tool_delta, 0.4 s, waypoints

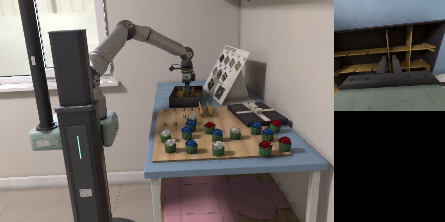R 92 441 1771, -1 100 0, 14 0 99, 16. Camera 475, -2 29 96, 100 6 0

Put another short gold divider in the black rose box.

R491470438500500518505
